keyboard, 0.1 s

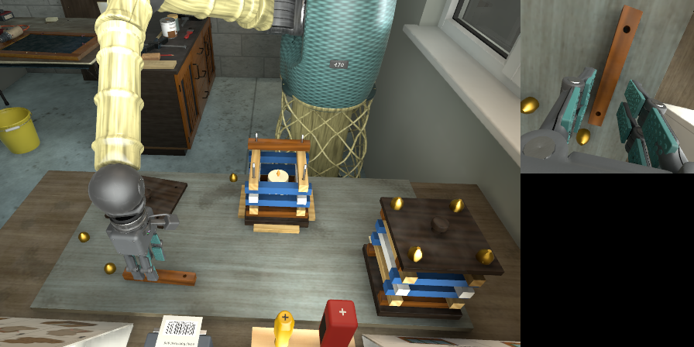R -243 615 390, 0 100 0, -9 0 -100, 38. Base. Camera 1514, 0 67 74, 100 0 0

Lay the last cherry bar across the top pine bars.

-
